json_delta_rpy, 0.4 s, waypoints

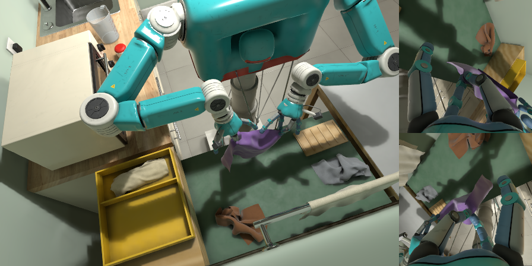R 341 -156 1056, 20 20 -96, -96 -16 -23, 0, tips 0 7 120, 75 0 121, 0 20 120, -75 0 121. L 325 19 976, 39 -42 -82, 92 6 40, 0, tips 0 4 124, 75 0 122, 0 -4 127, -75 0 122. Base. Camera 670 -264 1773, -48 0 -88, 25 96 -14

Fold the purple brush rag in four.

{"right": {"position": {"x": -3.6, "y": -12.9, "z": -18.5}, "rotation": {"roll": -3.0, "pitch": -3.9, "yaw": 5.9}, "thumb": {"thumb_x": 0.0, "thumb_y": 13.0, "thumb_z": -10.5}, "index": {"index_x": 1.9, "index_y": 0.0, "index_z": -0.7}, "middle": {"middle_x": 0.0, "middle_y": -19.9, "middle_z": -10.2}, "ring": {"ring_x": -0.7, "ring_y": 0.0, "ring_z": 0.1}}, "left": {"position": {"x": 4.7, "y": -3.3, "z": 13.2}, "rotation": {"roll": 11.0, "pitch": 0.3, "yaw": -7.6}, "thumb": {"thumb_x": 0.0, "thumb_y": -20.8, "thumb_z": -15.1}, "index": {"index_x": -0.1, "index_y": 0.0, "index_z": 0.0}, "middle": {"middle_x": 0.0, "middle_y": 34.6, "middle_z": -24.5}, "ring": {"ring_x": 0.1, "ring_y": 0.0, "ring_z": 0.1}}, "base": {"forward": 0.6, "left": 0.0, "turn_left": 0.0}}
